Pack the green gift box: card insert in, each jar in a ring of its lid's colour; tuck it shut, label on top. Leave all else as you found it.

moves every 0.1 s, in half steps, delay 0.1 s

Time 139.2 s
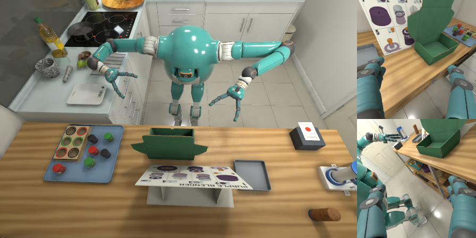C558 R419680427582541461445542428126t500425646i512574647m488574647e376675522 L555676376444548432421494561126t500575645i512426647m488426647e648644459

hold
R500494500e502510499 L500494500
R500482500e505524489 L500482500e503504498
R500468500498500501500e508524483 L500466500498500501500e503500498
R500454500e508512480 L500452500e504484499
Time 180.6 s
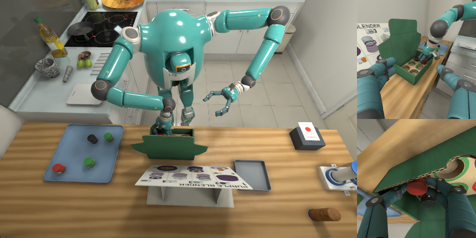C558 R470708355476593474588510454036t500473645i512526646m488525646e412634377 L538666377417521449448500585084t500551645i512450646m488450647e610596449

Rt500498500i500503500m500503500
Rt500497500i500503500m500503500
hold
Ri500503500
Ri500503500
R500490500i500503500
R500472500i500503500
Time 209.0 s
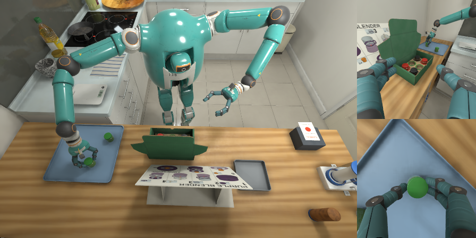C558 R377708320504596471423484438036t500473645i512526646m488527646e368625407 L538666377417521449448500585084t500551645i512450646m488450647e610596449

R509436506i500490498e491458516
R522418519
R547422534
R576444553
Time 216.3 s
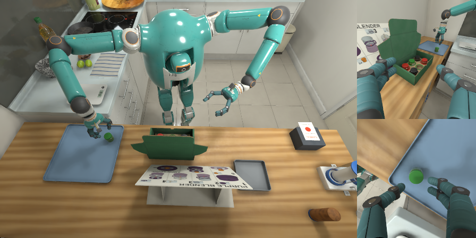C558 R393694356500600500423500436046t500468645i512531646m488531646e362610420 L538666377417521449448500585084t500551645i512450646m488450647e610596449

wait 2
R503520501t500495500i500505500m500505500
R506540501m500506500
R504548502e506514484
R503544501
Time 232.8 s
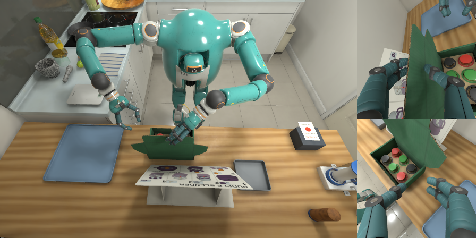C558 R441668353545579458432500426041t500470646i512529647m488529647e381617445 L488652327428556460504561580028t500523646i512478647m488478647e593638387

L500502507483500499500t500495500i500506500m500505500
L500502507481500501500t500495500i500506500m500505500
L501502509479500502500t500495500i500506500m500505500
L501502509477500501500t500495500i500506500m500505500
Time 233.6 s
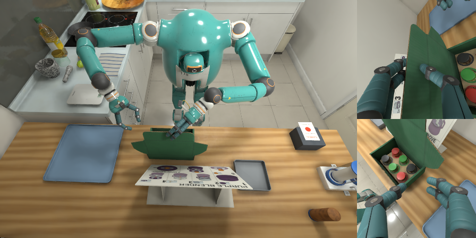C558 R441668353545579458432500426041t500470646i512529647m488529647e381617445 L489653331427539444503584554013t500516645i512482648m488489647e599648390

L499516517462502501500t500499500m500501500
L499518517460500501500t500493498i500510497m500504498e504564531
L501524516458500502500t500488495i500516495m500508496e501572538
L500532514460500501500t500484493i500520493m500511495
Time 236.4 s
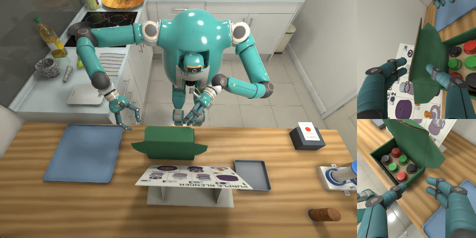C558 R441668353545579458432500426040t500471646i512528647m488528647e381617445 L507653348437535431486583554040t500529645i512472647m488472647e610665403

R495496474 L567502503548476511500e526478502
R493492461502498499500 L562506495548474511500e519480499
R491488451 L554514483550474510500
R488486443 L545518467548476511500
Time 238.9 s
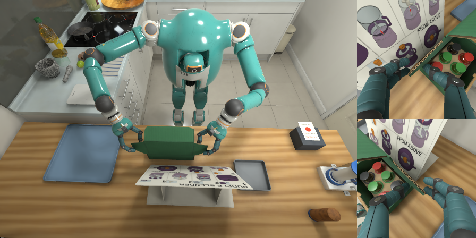C558 R446677328545575451426500433026t500478646i512522647m488521647e391629425 L524678325451575455432500573026t500522645i512478647m488480647e602663398

R503502508493514493500t500505500i500495500m500495500 L498502508493486507500t500495500i500505500m500506500
R501500509493514493500t500505500i500495500m500498500 L498502508493484507500t500495500i500505500m500501499
R501502509491516494500t500505500i500495500m500500499 L498500508493484507500t500495500i500505500
R503502508491516494500t500500499i500495500m500500499 L498500508491484508500t500501500i500505500
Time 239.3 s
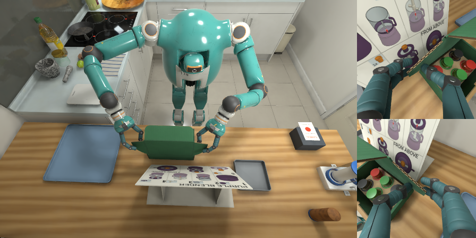C558 R447677329542570442419500441017t500484646i512516647m488518647e388629430 L524678327453569446424500565017t500517646i512484647m488482647e604668402

R503502508491518494500i500495500 L498502508490482507500i500505500
R503504512489524495500t500499500i500495500 L496502512490476507500i500505500m500501500e496526515
R507504517488530493500i500495500m500499500 L494504516488470508500i500505500
R509504518486532493500t500499500i500495500e494526516 L492504517487468506500i500505500
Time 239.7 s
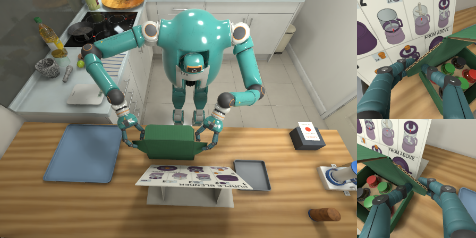C558 R447677331534563431411499455015t500483645i512510647m488520647e386628433 L524678329459562434415500552016t500518646i512490647m488480647e603673405

R511502517484534494500i500495500e498540511 L491504518487466506500i500505500
R514502514484534494500t500506498i500496498m500493498 L488502518486466504500t500494498i500504498m500507497
R517502515485532496500t500513495i500493496m500488496e512572499 L483504518486468504500t500488495i500507496m500514495
R521500517486524497500t500517493i500489494m500484494e516574502 L479500519486478504500t500483493i500510494m500518494
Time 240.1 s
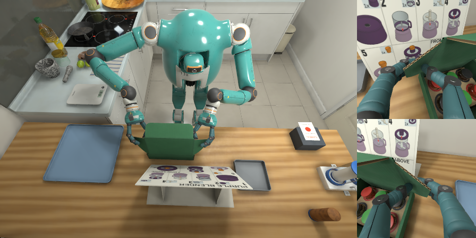C558 R449678335519554418403500478011t500485645i512506646m488520647e385637436 L522679332475554419405500530012t500517645i512495646m488480647e597681410

R526500517488512496500t500513494e516570506 L476502521488488503500m500515495
R528500517489502498500t500510496i500489495m500488496e516562509 L473502521489498502500t500490496i500509496
R533502517492496498500i500487494e515558512 L470504520492504503500i500511495
R534504515492492498500i500485493m500493498e516552513 L467506519494508502500i500513494m500508497
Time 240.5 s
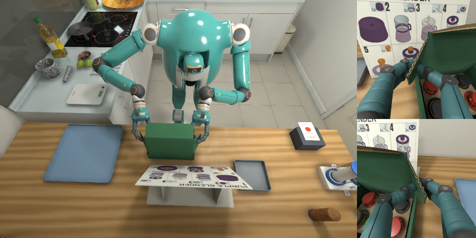C558 R454678338513546412401500485000t500493642i512506646m488512644e388651437 L517679336480546413403500523000t500508642i512495645m488489644e591686413

R533508517492490498500i500483492m500496499 L468510521494510502500t500492497i500515493m500505499
R529512519494488499500i500481491m500499500 L471514522494512502500i500517492m500502500
R526518521497486499500t500509496i500485493m500501501 L475520524496514501500i500515494m500500501
R522524522497486499500t500508497m500497499 L481524525499516498500i500516494m500499501
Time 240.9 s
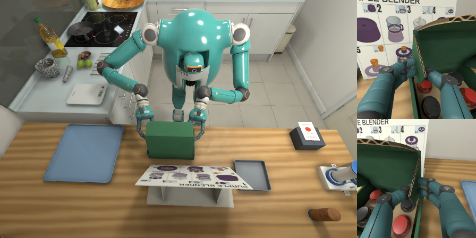C558 R459679342518541411402500480001t500491643i512510647m488508644e390659441 L513680340474541412404499528001t500510644i512491647m488493644e591688416

R516530523500484500500i500481492m500496498 L486530526502518499500
R512532521503482501500m500495498 L490534524502520499500i500520492e533504514
R509532521503478501500t500507496m500496498 L491534523502522499500t500493496i500522490e539498512
R508534519502476499500m500497499 L495536521504524499500
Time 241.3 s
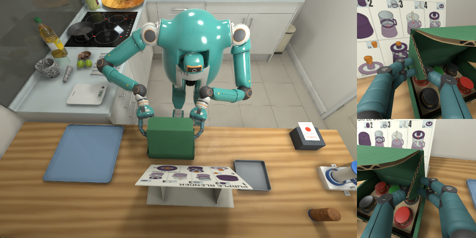C558 R460684347526540412404499471002t500492644i512515648m488508643e388659447 L512685345466539415407500537003t500508643i512485649m488492645e596690420

R508532516502476499500i500477491 L495534518504524499500
R504532514503478501500 L497534517502522499500t500493497
R502532511503480501500t500510495i500478492 L497534514502520499500
R500528507503484501500 L499532510503516498500i500524490
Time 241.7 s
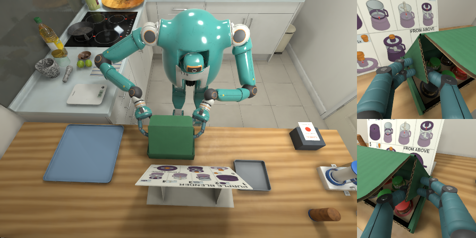C558 R459690351537540416409499459003t500492644i512515648m488508643e385656452 L514691349456540420412500548003t500509643i512486648m488492645e604690424

R499524506506490501500 L502526506505512497500
R501516502 L499518503
Li500524489m500500499
Lt500492496i500522490m500499500
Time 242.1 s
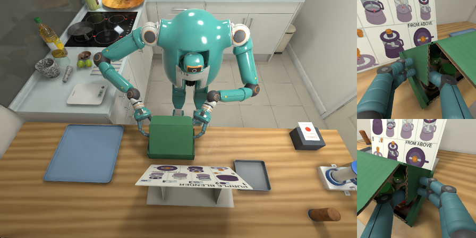C558 R458694352541542419411500455002t500492644i512513648m488508644e384654454 L515695350452541422415500552003t500509644i512488647m488492645e609689426

Lt500493497m500506497
hold
Rt500511494i500481493m500495498
Lt500494497i500519492m500503499
Lt500498499i500506498m500501500
Lt500501500i500499500m500499500
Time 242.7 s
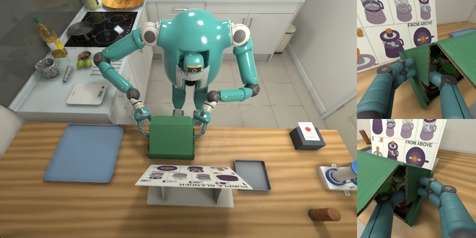C558 R457694353541542419411500455002t500492644i512513648m488508644e383654454 L515695350452541422415500552002t500510644i512488647m488493644e609689426

Lt500502500i500498500m500497500
Lt500503500i500497500m500496500
Lt500504500i500497500m500495500
Lt500513501i500488499m500486502
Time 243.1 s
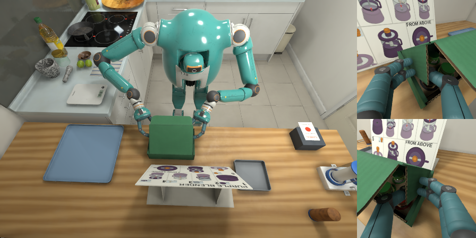C558 R457694352541542419411500455002t500492644i512513648m488508644e383654454 L514695351451542423415500553009t500513644i512484648m488490644e609689426

Lt500521501i500479498m500478502
Lt500520501i500477498m500477502
Li500488499m500485501
Li500498500
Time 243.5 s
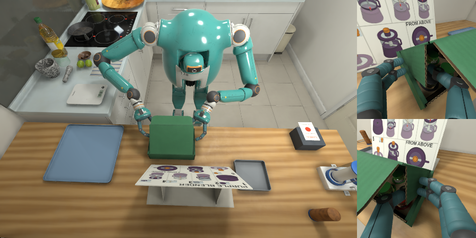C558 R458694352541542419411500455002t500492644i512513648m488508644e384654453 L514695350451542424416500554051t500533646i512463646m488468646e609689425

hold
L501500502
L506500513
Ri500483494 L512498525e516502513
L514498532e518502517
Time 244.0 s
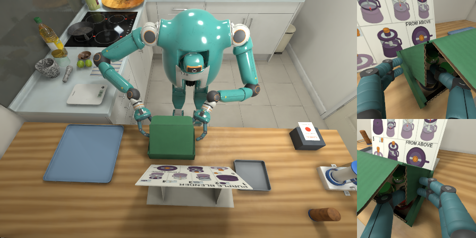C558 R458694352541542419411500455002t500492644i512513648m488508644e384654453 L514695352451542424416500554056t500536646i512464646m488464646e609689426

L514496532e518502517
L523492530502500499500
L535490527503502498500
L548480525503504498500
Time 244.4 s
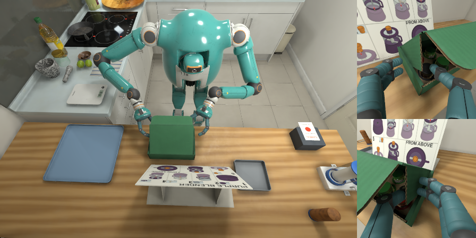C558 R458694352541542419411500455002t500492644i512513648m488508644e383654453 L518694358451543424416500554056t500536646i512464646m488464646e614689430

L554472524505508497500
L542454513506524491500e578414472
L526438499507538486500e578374440
L512428489506548484500
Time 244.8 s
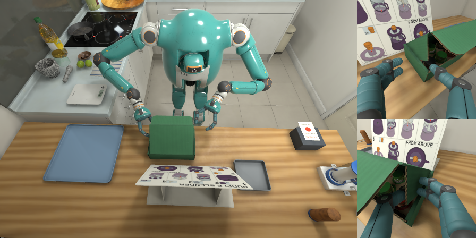C558 R458694352541542419411500455002t500492644i512513648m488508644e384654453 L528688363446547430421501561056t500536646i512464646m488464646e628679429

L500426486505552482500
L490426485507554481500
L478432486508552483500
L446456491506548487500
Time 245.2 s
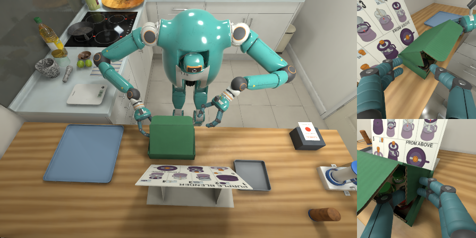C558 R458694352541542419411500455002t500492644i512513648m488507644e384654453 L528672361432558455450508586056t500537646i512464646m488464646e637648415

L410484495504546488500
L388504498502542489500
L385512500501538490500
L397514501502530492500
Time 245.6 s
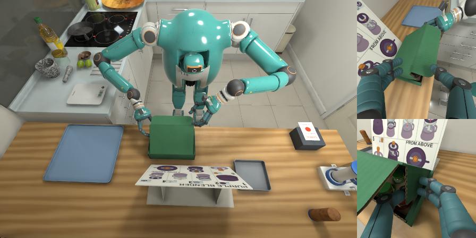C558 R458694352541542419411500455002t500492644i512513648m488507644e384654453 L511667360427566481482508598056t500537646i512464646m488464646e622641399

L416514501500524493500
L444518499501518494500
L466522496503510498500
L484528494504504499500
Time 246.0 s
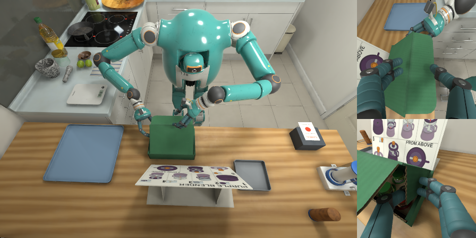C558 R458694352541542419411500455002t500491644i512513648m488507644e384654453 L492670361429570496502508600056t500537646i512464646m488464646e603643390

L496530493504500499500
L502518496
L502506499
hold
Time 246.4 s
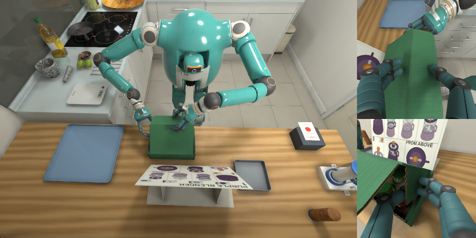C558 R458694352541542419411500455002t500491644i512513648m488507644e384654453 L490676360429570499504505600056t500537646i512464646m488464646e600645390

hold
Rt500506497i500491497m500498499
Rt500501500i500499500m500499500
Rt500499500i500502500m500502500
Rt500497500i500503500m500503500
Rt500496500i500503500m500504500
Rt500491500i500508499m500510501
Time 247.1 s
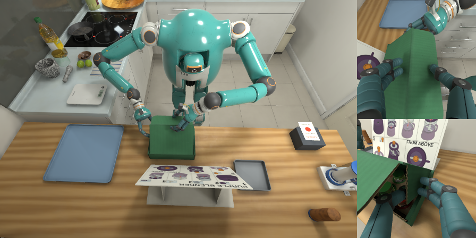C558 R458694352542542420411500454006t500490644i512516648m488509644e384654453 L490676360429570499504505600056t500537646i512464646m488464646e600645390

Rt500489501i500510498m500513502 Lt500501500
Rt500491501i500507498m500509502
Rt500494501i500502499
Ri500499500m500502501 L500500500
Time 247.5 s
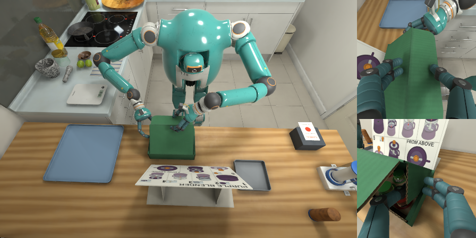C558 R458694352542543420411500454026t500479645i512524647m488521646e384654453 L490676360429570499504505600056t500537646i512464646m488464646e600645390

R497500507
R493498522
R490496531
R487498535
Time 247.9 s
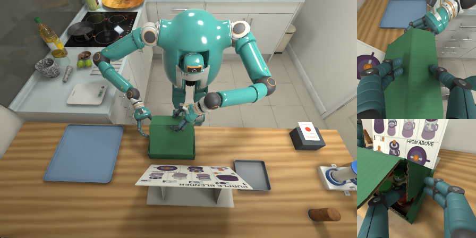C558 R458694354542543420411500454029t500476645i512523647m488522646e383653455 L490676360429570499504505600056t500537646i512464646m488464646e600645390

R479494533501500502500
R464490529504500502500e481444525
R450484515511500505500e479410504
R439478495518500509500e484384484
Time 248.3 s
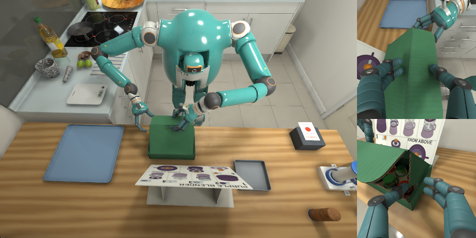C558 R453693361541544420411500454031t500475646i512523647m488522646e380647461 L490676360429570499504505600056t500537646i512464646m488464646e600645390

R448474472522502512500e495394465
R465470448522504512500e507432450
R482476437522504512500e513474441
R490476432524504510500e517494436
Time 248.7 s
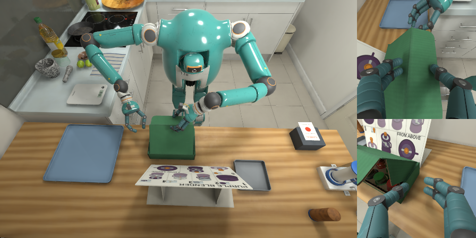C558 R442688356536558427411500455030t500476645i512523647m488522646e378627455 L490676360429570499504505600057t500537646i512464646m488463646e600645390

R500476411529508512500e531508407
R513474390538512513500
R550492394541518511500 Lm500501501
R584514413541522507500
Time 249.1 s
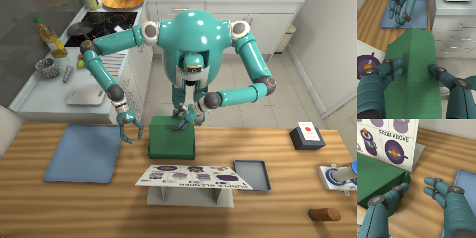C558 R441683337527576440408501460030t500476645i512523647m488522646e385628434 L490676360429570499504505600057t500537646i512464646m488463646e600645390

R599528432537524504500 L500506500490500499500m500502500
R597534444531524503500 L502514499477500501500t500499500m500502500
R578542462521520503500e594514428 L501518497472500502500e516504506
R556548479511512502500 L499520496471500500500
